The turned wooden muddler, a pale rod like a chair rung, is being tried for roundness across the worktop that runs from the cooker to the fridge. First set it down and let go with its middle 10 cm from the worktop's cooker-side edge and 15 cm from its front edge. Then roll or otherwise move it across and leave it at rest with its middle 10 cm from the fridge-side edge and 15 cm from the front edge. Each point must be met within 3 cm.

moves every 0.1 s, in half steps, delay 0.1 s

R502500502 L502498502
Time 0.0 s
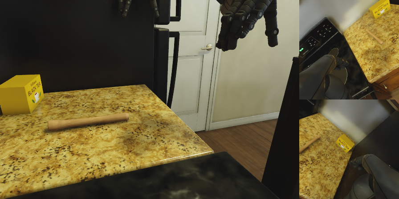C521 R494491443500600500405500468096t515488623i521606624m504606625r487607622l472604602e571483422 L549504351500600500595500532096t515512623i521394624m504394625r487393622l472396602e628498323

R502504502 L502502502
R502514504e498514500 L502514502e498514500
R502526504e498528500 L502528502e498530500
R502540502e498540502 L502540502e498540500
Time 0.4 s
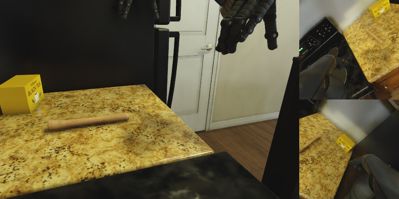C521 R494493443500600500405500468096t515488623i521606624m504606625r487607622l472604602e571485422 L549507351500600500595500532096t515512623i521394624m504394625r487393622l472396602e628499324

R502550502e502548502 L502548502e502546502
R502552502e502550502 L502550502e504550504
R502544502e500544502 L502544504e500544502
R502538502e498540500 L502540504e498540500
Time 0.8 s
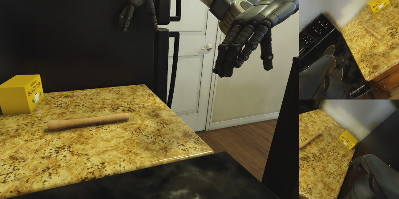C521 R494504443500600500405500468096t515488623i521606624m504606625r487607622l472604602e572495423 L549518351500600500595500532096t515512623i521394624m504394625r487393622l472396602e629509324

R502540504e498540500 L502540502e498542500
R502540504e498542500 L502540502e498542500
R502540502e498542500 L500540502e496540500
R502540502e500542500 L500540504e498540500
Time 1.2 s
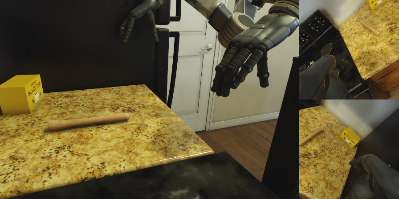C521 R494513443500600500405500468096t515488623i521606624m504606625r487607622l472604602e572504423 L549527351500600500595500532096t515512623i521394624m504394625r487393622l472396602e629519324

R502540502e500540500 L502538504e498540500
R502538502e498540500 L502536502e498538500
R502530502e496534500 L502530502e494534496
R502518502e494522500 L502518502e492522495
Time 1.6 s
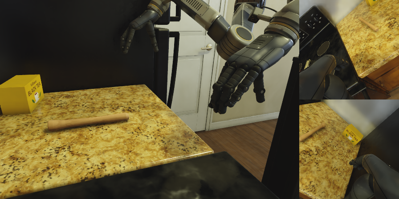C521 R494522443500600500405500468096t515488623i521606624m504606625r487607622l472604602e572513423 L549535351500600500595500532096t515512623i521394624m504394625r487393622l472396602e628528324

L502504502
hold
hold
R502500504
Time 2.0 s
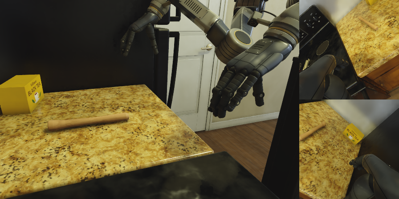C521 R494523442500600500405500468096t515488623i521606624m504606625r487607622l472604602e571516422 L549537351500600500595500532096t515512623i521394624m504394625r487393622l472396602e627530323

hold
R506500504 L494500504498504502500t500493501i500507501m500508500r500508500l500505503
R518500507 L477502508496510504500t500489501i500512501m500512500r500512500l500509505
R531500512 L459504515492518505500t500488501i500513501m500512500r500512500l501509504
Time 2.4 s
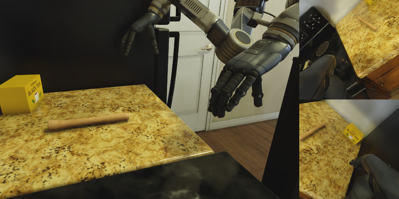C521 R495523443500600500405500468096t515488623i521606624m504606625r487607622l472604602e571516422 L548537351499600499595501530094t515508624i521399625m504399625r488398622l472398604e627530323

R541500515 L442504520489528509500t500488500i500511500m500512500r500512500l501510504
R549500518 L434504521487532511500t500488500i500511500m500512500r500512500l500508503
R551500520 L432506521487532511500t500488500i500511500m500512500r500512500l500513502
R551498520e521502491 L432506521487534511500t500488500i500511500m500512500r500512500l500514501e472486498
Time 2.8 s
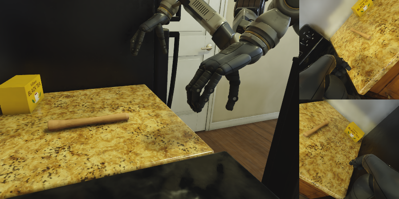C521 R504523446500600500405500468096t515488623i521606624m504606625r487607622l472604602e575519422 L535538355492599492599508509062t515492624i521415626m504415625r488414622l472411609e622529324

R551498520e525488482 L434504521487534511500t500498500i500501500m500501500r500506500l500506499
R551500518e530480478 L434502519487534513500t501486498i500507499m500503499r500505500l500503499
R551500518e530478478 L434504519487534513500t500497500i500504500m500504500
R551500520e530476478 L436504519487532513500t500497500m500505500l500502500
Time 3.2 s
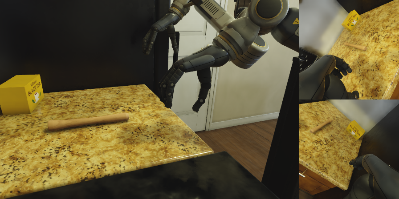C521 R515523449500600500405500468096t515488623i521606624m504606625r487607622l472604602e581517419 L519539359482597486597516483043t516480624i521424625m504421625r488424622l473422609e615525323

R551500520e530472478 L438504520487532511500t500496500i500503500m500501500
R547500517e527472482 L439504518487534511500t500501500i500501500m500501500
R537498515e523470482 L439504518487534513500
R525498510e517474487 L439504518487534513500i500499500
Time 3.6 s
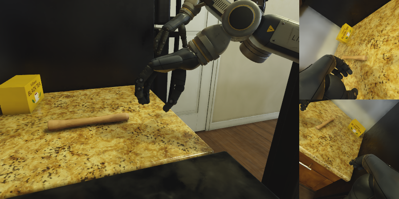C521 R525523453500600500405500468096t515488623i521606624m504606625r487607622l472604602e588512414 L505540362470594482588520457038t515479624i521427625m504425625r488425622l472423609e608522324

Re508486495 L441506518487534511500
L441506518487534511500
L441506518487534513500
L443506516487532513500
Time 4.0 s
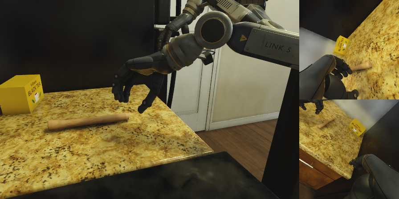C521 R527523454500600500405500468096t515488623i521606624m504606625r487607622l472604602e590508412 L491542365458589482573521434040t515481624i521426625m504426625r488425622l472423609e601518326

L445506514487532511500
L447506514487534511500
L447508516487534511500
L447508514485534511500
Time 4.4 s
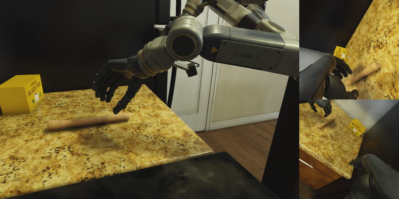C521 R527523454500600500405500468096t515488623i521606624m504606625r487607622l472604602e590508412 L478543368447584486552519417040t515481624i521426625m504426625r488425622l472423609e591515332

L447508514485534511500
L453508513487530511500
L463506511489524509500
L477504506493516508500
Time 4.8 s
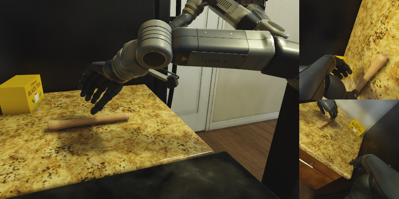C521 R527523454500600500405500468096t515488623i521606624m504606625r487607622l472604602e590508412 L466546371439579492530514406040t515481624i521426625m504426625r488425622l472423609e580512343

L492500503
L502500500498502502500
hold
hold
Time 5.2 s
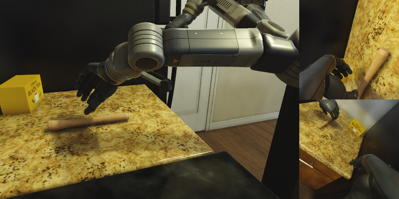C521 R527523454500600500405500468096t515488623i521606624m504606625r487607622l472604602e590508412 L464546372436577494524512404040t515481624i521426625m504426625r488425622l472423609e577510348

R502500502 L502498502
hold
R504500504
hold
hold
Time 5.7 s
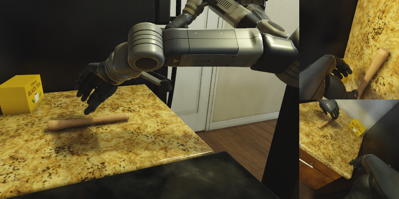C521 R527523454500600500405500468096t515488623i521606624m504606625r487607622l472604602e590508412 L464546372436577494524512404040t515481624i521426625m504426625r488425622l472423609e576510348

hold
L506520504
L507540509t500496500i500504500m500504500r500504500l500504500
L507546509i500503500m500501500
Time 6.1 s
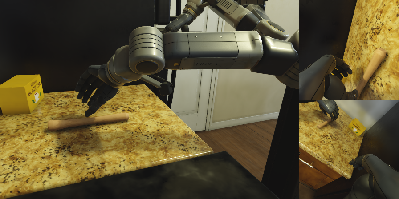C521 R527523454500600500405500468096t515488623i521606624m504606625r487607622l472604602e590508412 L464549372436577494524512404040t515481624i521426625m504426625r488425622l472423609e577511348

L504538504t501486498i500507499m500503499
L504530504t500498500i500502500m500501500
L504518504t500489498i500507499m500505500
L502508502t499505501i500498500m500501500
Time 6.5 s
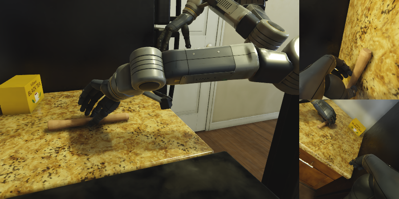C521 R527523454500600500405500468096t515488623i521606624m504606625r487607622l472604602e590508412 L464557373436577494524512404027t516472624i521432625m504429625r488429622l472427609e577515350

hold
Lt500508502
Lt500499501i500503501m500504501r500504500l500504500
L504500500t501491500i500510500m500511500r500512500l500512500
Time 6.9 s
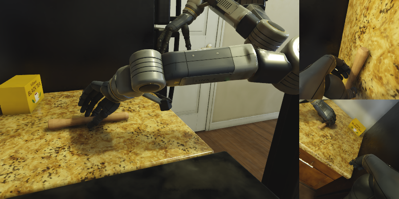C521 R528523454500600500405500468096t515488623i521606624m504606625r487607622l472604602e590508412 L464557373436577494524512404030t514474624i521430625m504430625r488429622l472427609e577515351

Lt501495500i500510500m500510500
Lt501495500m500505500r500506500l500505500
Lt501496499i500502499r500505500l500504500
Lt502484494i500507497m500503498
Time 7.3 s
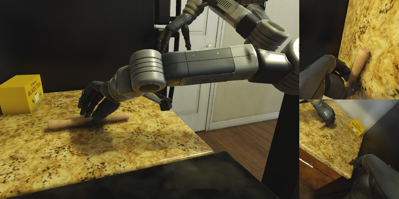C521 R527523454500600500405500468096t515488623i521606624m504606625r487607622l472604602e590508412 L464558373436577494524512404015t514469625i521439626m504439626r488440622l472438609e577515351

Lt503474489i499512495m500506497
Lt502480492i500511496
Lt501484494
hold
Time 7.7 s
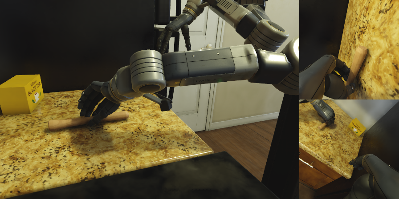C521 R527523454500600500405500468096t515488623i521606624m504606625r487607622l472604602e590508412 L464558373436577494524512404011t515465623i521439625m504439625r488443622l472441609e577515351

Lt502482493i499513496m501507497
Lt502478491i499514495m501508496
Lt503476490i499516494m500509496
L504498500t502479492i499514495m500508497
L508484499t501482493i499512496m500507497
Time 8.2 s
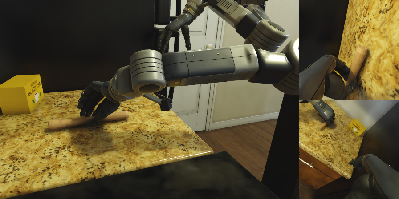C521 R527523454500600500405500468096t515488623i521606624m504606625r487607622l472604602e590508412 L464558373436577494524512404011t515465623i521439625m504439625r488443622l472441609e577515351

L514468495t501485495i499510497e510492475
L529452488t500491497i500507498m501505498
L546446479t500492497
L566454469500502500500t500492498
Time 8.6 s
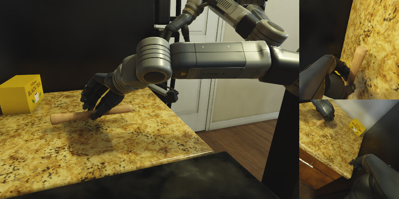C521 R527523454500600500405500468096t515488623i521606624m504606625r487607622l472604602e590508412 L469550371436577493525512404012t515466623i521439625m504439625r488443622l472441609e580515345

L583470462t500490497
L591490457t501488496
L589506456502504498500t501486495i499507497e577530456
L575524463
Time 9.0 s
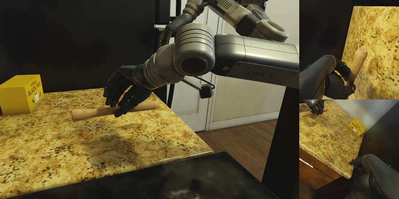C521 R528523454500600500405500468096t515488623i521606624m504606625r487607622l472604602e590508412 L486546362436577494524512404012t515466623i521440625m505439625r488443622l472441609e595520332

L558540474t501486496i499509498m500506498r500501500l501501500
L535544487500502500500i500509498
L517540493t501489497i500508498
L506528498t500492498i500506498m500505498
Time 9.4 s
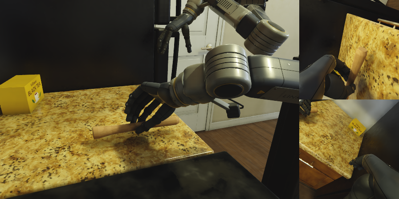C521 R528523454500600500405500468096t515488623i521606624m504606625r487607622l472604602e590508412 L497554357436577496522513403012t515466624i521440625m504439625r488444622l473442609e607528328

L504516500
L502506502t500491497
L502502502t501490497i499505498
hold
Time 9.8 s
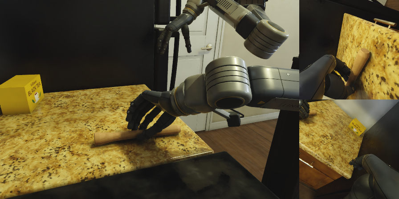C521 R527523454500600500405500468096t515488623i521606624m504606625r487607622l472604602e590508412 L497557356436577496522513403012t514467624i521440625m504439625r488444622l473442609e609530330

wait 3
Lt500495498i500502499m500502499
Lt501500500i500501500m500501500
Lt500501500i500498500m500498500r500498500l500498500
Lt500502500i500497500m500497500r500497500l500497500
Lt500504500i500496500m500496500r500495500l500495500
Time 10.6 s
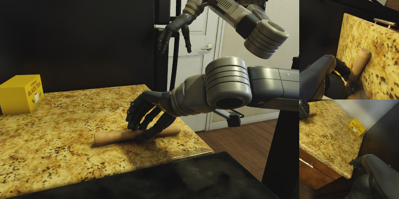C521 R527523454500600500405500468096t515488623i521606624m504606625r487607622l472604602e590508412 L497558356436577496522513403014t514468624i521439625m504439625r488444622l473442609e608530330

Lt500508500i500494500m500494500r500491500l500489500
Lt501508500r500491500l500491500
Lt501508500i500496500m500496500r500492500l500493500
hold
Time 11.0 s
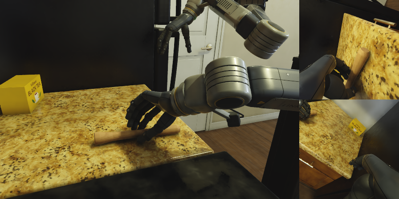C521 R527523454500600500405500468096t515488623i521606624m504606625r487607622l472604602e590508412 L497558356436577496522513403026t514474624i521433625m504432625r488435622l473431609e608530330

Lt502504501
L502490502t502509501i500495500m500495500r500494500l500494500
L502474500t503509501i500495500
L502456498t501504500e493476485
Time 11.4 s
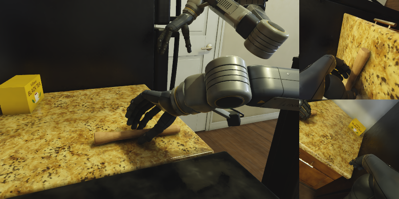C521 R527523454500600500405500468096t515488623i521606624m504606625r487607622l472604602e590508412 L498557356437577496522513403035t515480624i521430625m504430625r488429622l473427609e608530329

L502440498t499498500
L502448500
L502472500t499497500
hold
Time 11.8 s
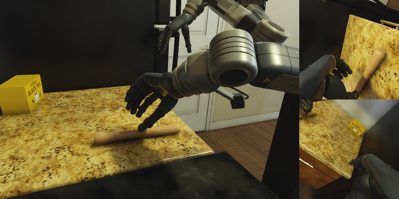C521 R528523454500600500405500468096t515488623i521606624m504606625r487607622l472604602e590508412 L498547356436577496522513403041t515482624i521426625m504426625r487425622l473423609e607525326

hold
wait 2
L502498504
L504498506
hold
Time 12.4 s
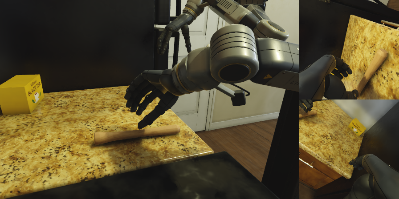C521 R527523454500600500405500468096t515488623i521606624m504606625r487607622l472604602e590508412 L498546355436577496522513403040t515481624i521426625m504426625r487425622l473423609e607524326

L502498502
hold
hold
L496518504
L492540505t500496500i500503500m500504500r500504500l500504500
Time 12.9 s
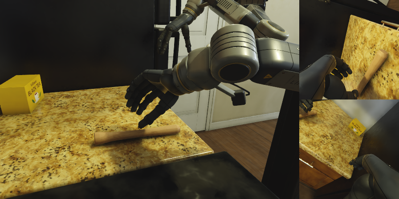C521 R527523454500600500405500468096t515488623i521606624m504606625r487607622l472604602e590508412 L498546356436577496522513403040t515481624i521426625m504426625r487425622l473423609e608524326

L494546506t500495499i500501500m500501500
L498540506t501486497i500506499m500503499
L502528504t500498500i500501500m500501500
L504520504t501490498i500506499m500503499
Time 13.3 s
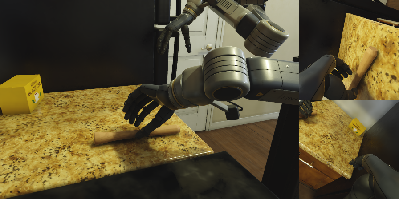C521 R527523454500600500405500468096t515488623i521606624m504606625r487607622l472604602e590508412 L496555356436577496522513403031t515474623i521429625m504428625r488429622l473427609e607528329

Lt499506502i500499501m500501501
Lm500500501
Lt500502502i500501501m500502501r500505500l500504500
L500500502t500497500i500511500m500511500r500512500l500512500
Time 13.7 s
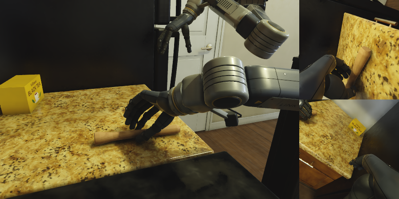C521 R528523454500600500405500468096t515488623i521606624m504606625r487607622l472604602e590508412 L496557357436577496522513403028t515473624i521430625m504430625r488429622l473427609e607530330

Lt501495500r500508500
Lt501495500i500506500m500506500r500506500l500505500
Lt501496500i500503500m500503500l500502500
Lt501499500m500501500r500504500l500503500
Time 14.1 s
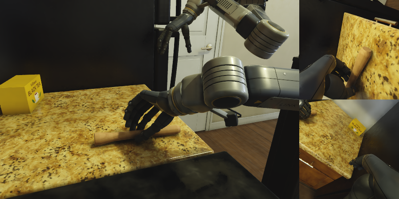C521 R527523454500600500405500468096t515488623i521606624m504606625r487607622l472604602e590508412 L496557356436577496522513403016t514470625i521440626m504440625r487439622l472438609e607529330

Lt502489496i500507497m500504498r500506500l500506500
Lt503479492i500512495m500506497
L502500502t502484495i500509497m500504498
Lt501483494i499511496m500505498
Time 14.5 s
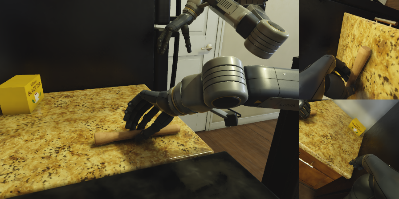C521 R527523454500600500405500468096t515488623i521606624m504606625r487607622l472604602e590508412 L496557357436577496522513403012t515468624i521441625m504441625r487445622l472443609e607529330

Lt502479492i499514495m501507497
Lt502477491i499515494m501508497
Lt501484495i500511496m501506498
L502498502t501483494i500512495
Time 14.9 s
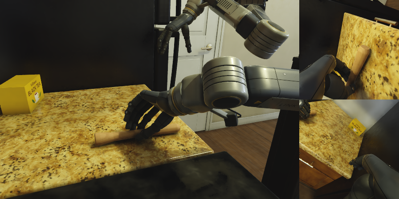C521 R527523454500600500405500468096t515488623i521606624m504606625r487607622l472604602e590508412 L496558357436577496522513403011t515467623i521441625m504440625r487446622l472444609e607530330

L499486510e494488494
L497472520i499511496
L490458533t501490497i499507498m500505498
L486452551
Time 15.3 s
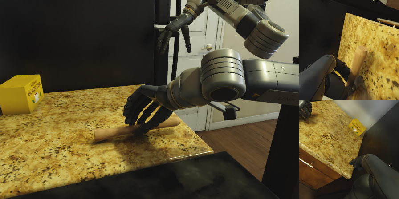C521 R527523454500600500405500468096t515488623i521606624m504606625r487607622l472604602e590508412 L495554359437577496522513403012t515467624i521441625m505440625r487446622l472444609e607528329

L481458571t500491498
L476466584t500490497e457476513
L471478592t501488496i499508497e453476519
L471486594t501485495
